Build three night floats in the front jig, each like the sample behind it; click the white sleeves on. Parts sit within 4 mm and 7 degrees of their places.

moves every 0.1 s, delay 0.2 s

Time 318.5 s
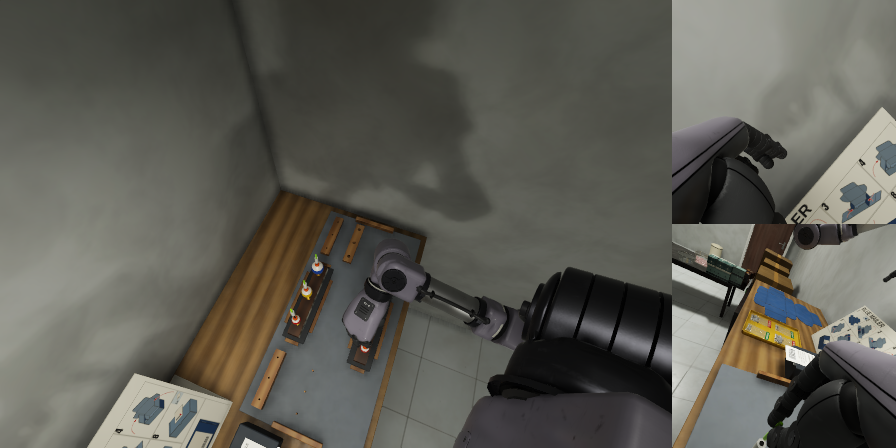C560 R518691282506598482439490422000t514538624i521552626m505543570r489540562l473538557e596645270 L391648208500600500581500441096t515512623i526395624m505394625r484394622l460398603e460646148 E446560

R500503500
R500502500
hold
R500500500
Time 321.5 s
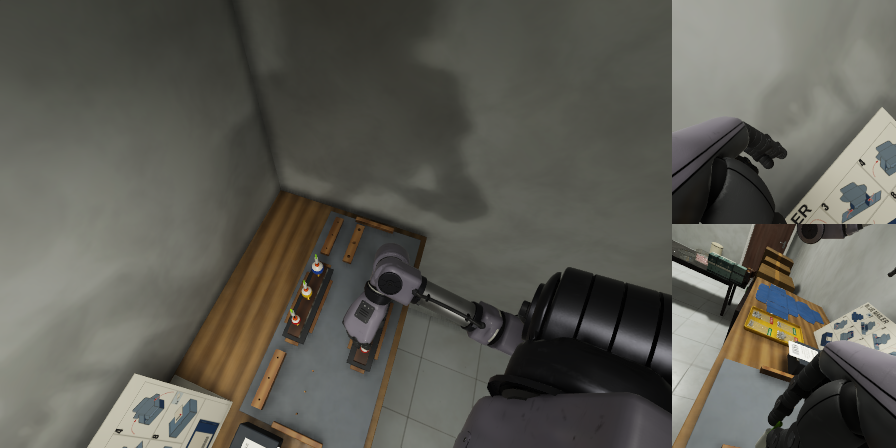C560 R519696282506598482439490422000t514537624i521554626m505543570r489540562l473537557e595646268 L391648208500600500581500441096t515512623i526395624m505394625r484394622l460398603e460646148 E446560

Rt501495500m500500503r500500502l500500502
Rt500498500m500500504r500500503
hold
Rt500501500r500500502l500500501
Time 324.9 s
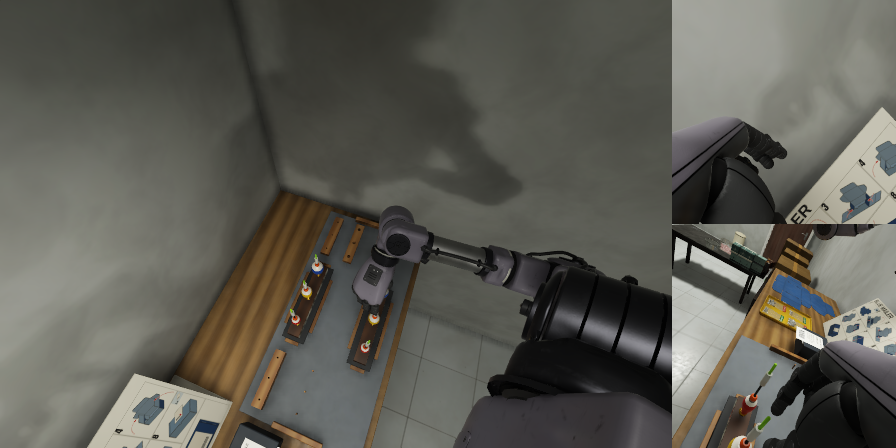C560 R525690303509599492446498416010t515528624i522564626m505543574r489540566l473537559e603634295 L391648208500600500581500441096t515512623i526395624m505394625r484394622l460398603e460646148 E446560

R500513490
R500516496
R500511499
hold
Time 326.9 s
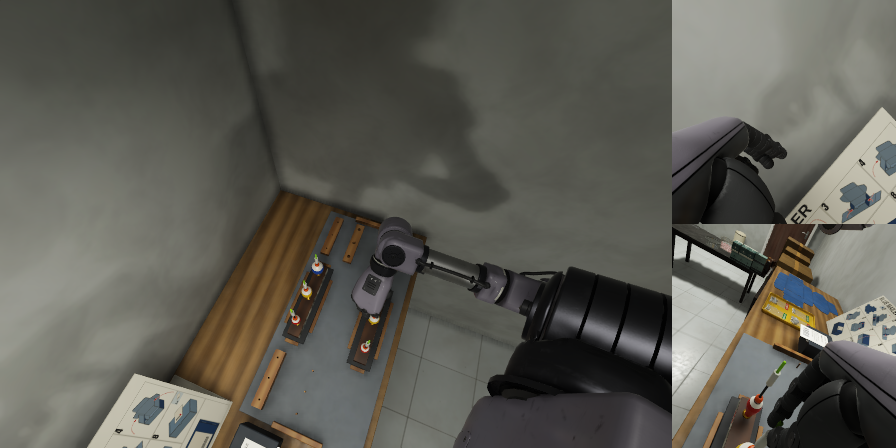C560 R525696300509599492446498416000t514538624i521552626m505543571r489540563l473538557e600639287 L391648208500600500581500441096t515512623i526395624m505394625r484394622l460398603e460646148 E446560

R509500504
R507500503
hold
R497500499
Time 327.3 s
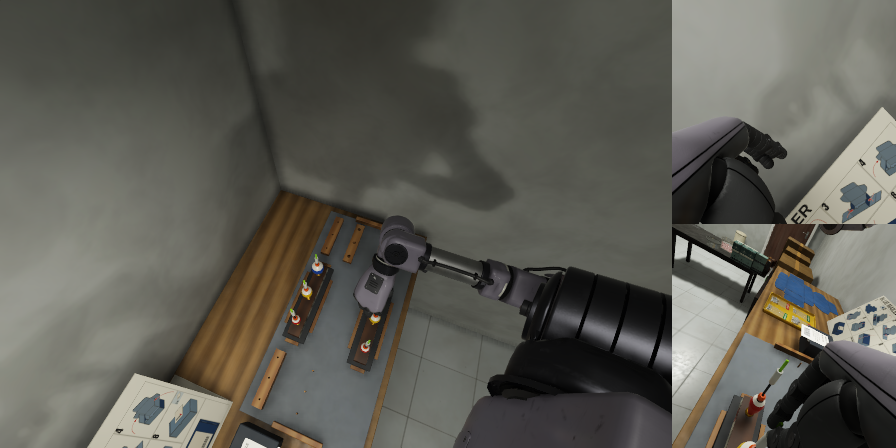C560 R527696301509599492446498416000t514537624i521551626m505543570r489541562l473538556e603636289 L391648209500600500581500441096t515512623i526395624m505394625r484394622l460398603e460646148 E446560

R496500498
R496500498
R496500499
hold
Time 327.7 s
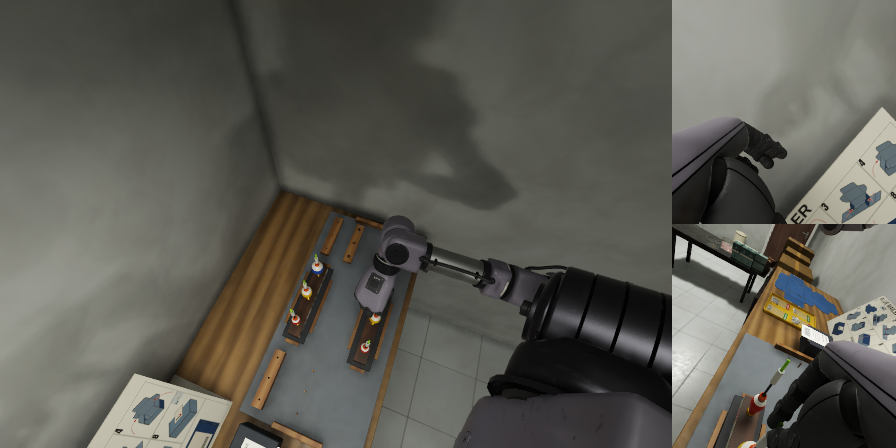C560 R526696301509599492446498416000t514537624i521551626m505543570r489541562l473538556e602638288 L391648208500600500581500441096t515512623i526395624m505394625r484394622l460398603e460646148 E446560

hold
hold
R500500499
R500500498
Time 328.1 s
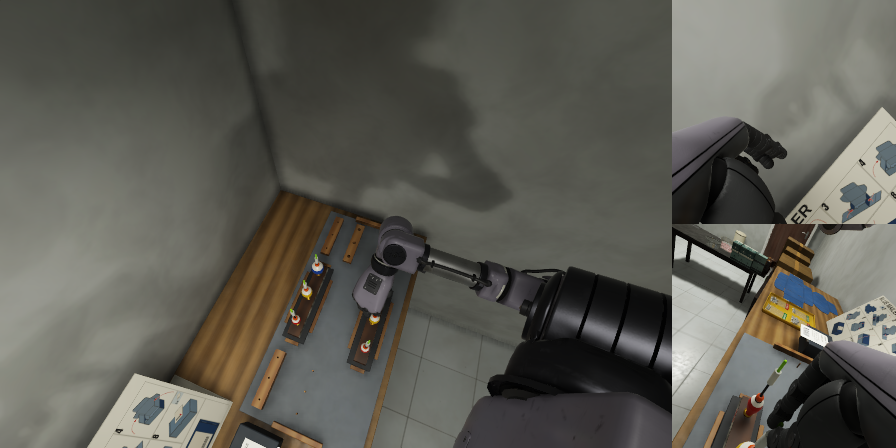C560 R525696301509599492446498416000t514537624i521551626m505543570r489541562l473538556e601639288 L391648208500600500581500441096t515512623i526395624m505394625r484394622l460398603e460646148 E446560

hold
Rt502504499i500497499r500500499l500500499
Rt501501500i500499500r500500499l500500499
Rt500499500i500501500r500500501l500500501
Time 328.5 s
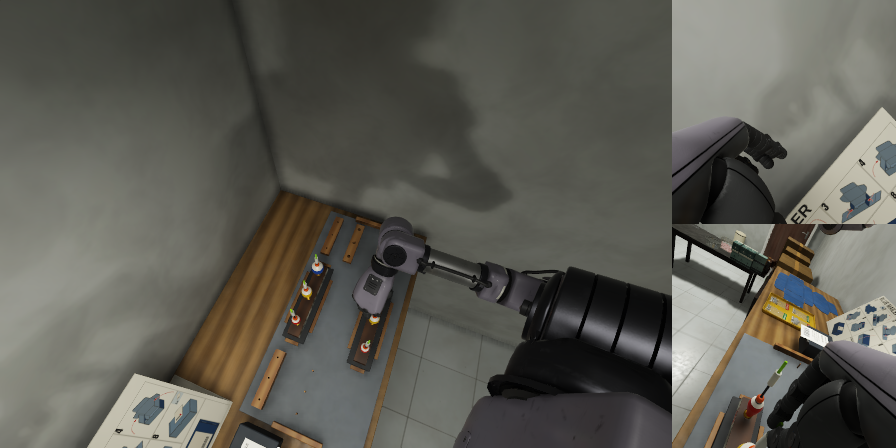C560 R525696300509599492446498416000t514537624i521551626m505543570r489541562l473538556e601639287 L391648208500600500581500441096t515512623i526395624m505394625r484394622l460398603e460646148 E446560

Rr500500501l500500501
Rt500499500i500501500
Rt500499500i500501500
Rt500497500i500503500
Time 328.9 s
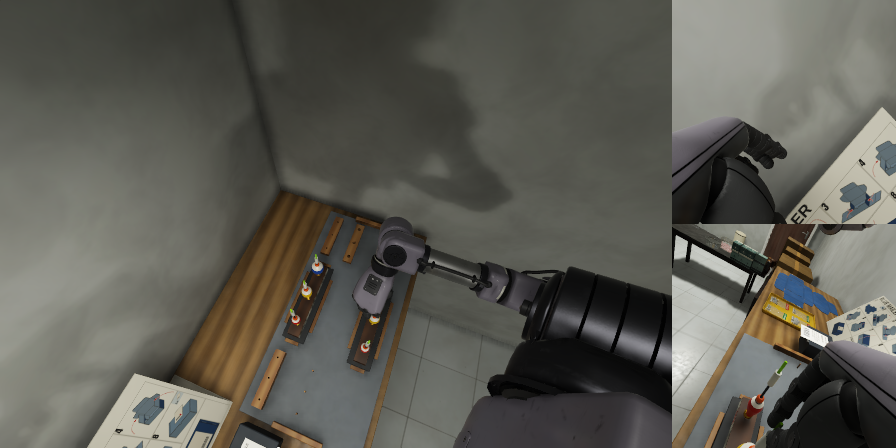C560 R525696300509599492446498416000t514536625i521552626m505543570r489541563l473538557e601639287 L391648208500600500581500441096t515512623i526395624m505394625r484394622l460398603e460646148 E446560

Rt501494500i501508500m500500501r500500501l500500501
Ri501508500m500500503r500499502l500500502
Rt501497500r500499503
Rt500501500m500500503l500500502
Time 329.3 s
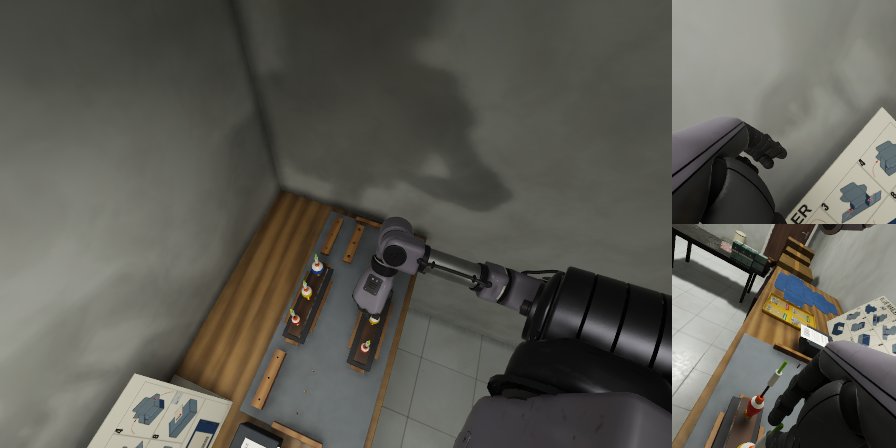C560 R525696300509599492446498416001t514533625i521555626m505543570r489541563l473538557e601639287 L391648208500600500581500441096t515512623i526395624m505394625r484394622l460398603e460646148 E446560

hold
hold
hold
R500487500
R499475502
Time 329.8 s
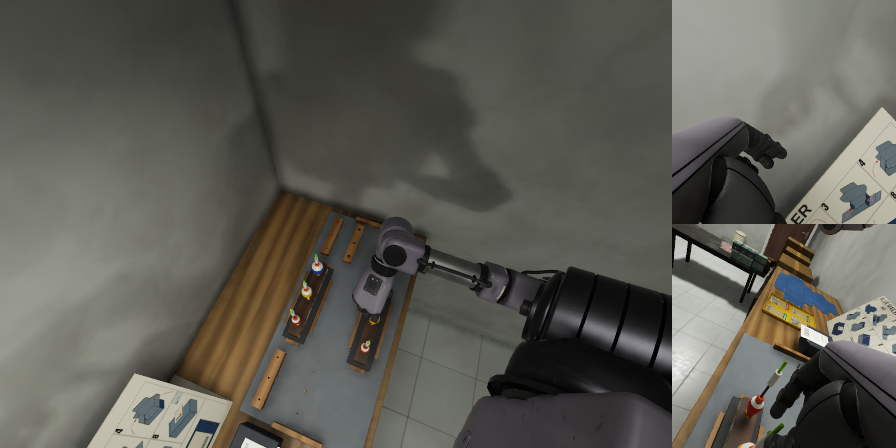C560 R525696300509599492446498416005t515532625i522561626m505543574r489540566l473538559e601639287 L391648208500600500581500441096t515512623i526395624m505394625r484394622l460398603e460646148 E446560

R494473510
R488476516
R485480520
R486485520
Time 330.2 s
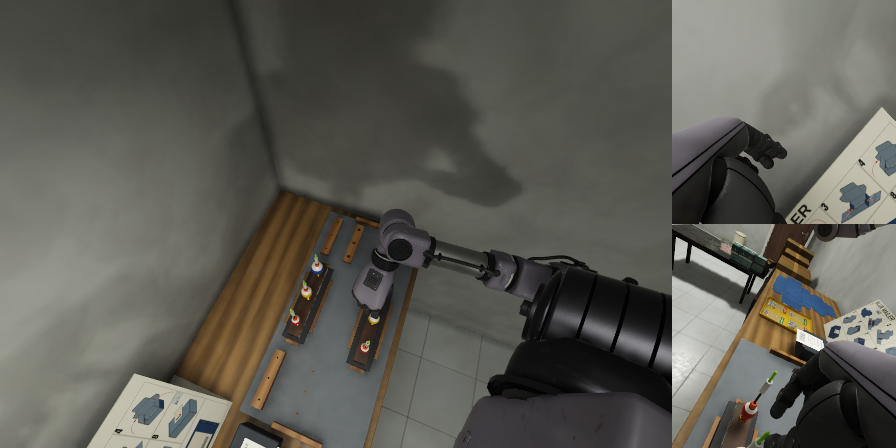C560 R524687302509599492446498416005t515532625i522561626m505543574r489540566l473538559e603634294 L391648208500600500581500441096t515512623i526395624m505394625r484394622l460398603e460646148 E446560

R491493512
hold
hold
hold
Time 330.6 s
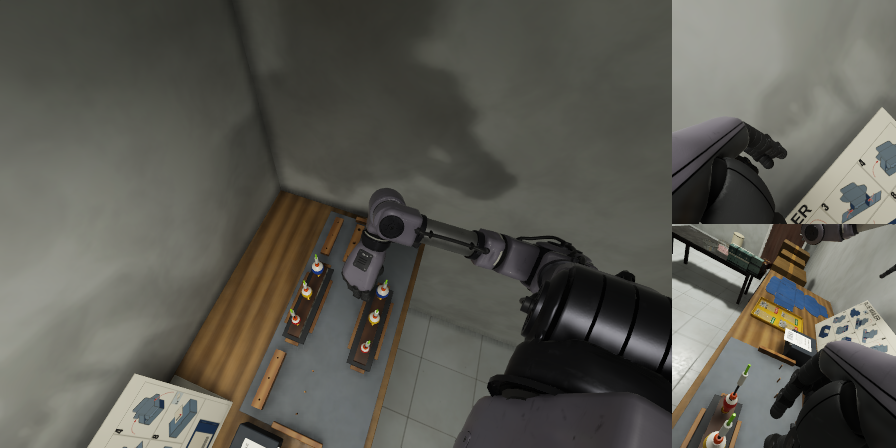C560 R519681309509599492446498416005t515532625i522561626m505543574r489540566l473538559e598633302 L391648208500600500581500441096t515512623i526395624m505394625r484394622l460398603e460646148 E446560

R500500500
hold
hold
hold
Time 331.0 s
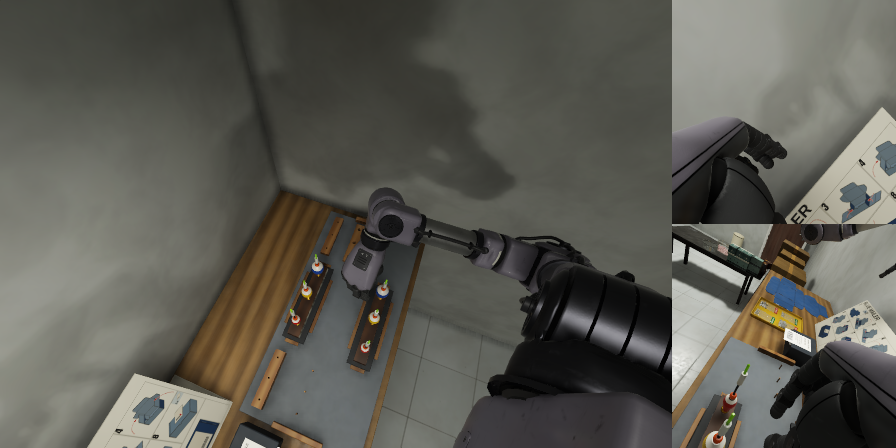C560 R519681309509599492446498416005t515532625i522561626m505543574r489540566l473538559e599633302 L391648208500600500581500441096t515512623i526395624m505394625r484394622l460398603e460646148 E446560

hold
hold
hold
hold
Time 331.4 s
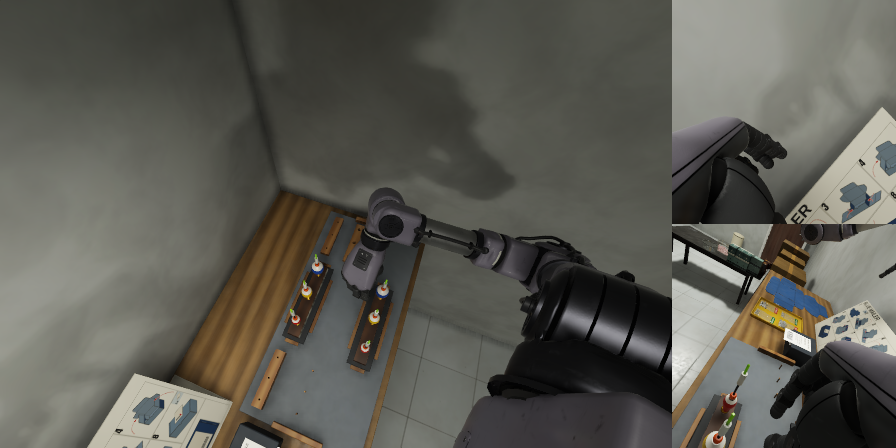C560 R519681309509599492446498416005t515532625i522561626m505543574r489540566l473538559e599633302 L391648208500600500581500441096t515512623i526395624m505394625r484394622l460398603e460646148 E446560

done
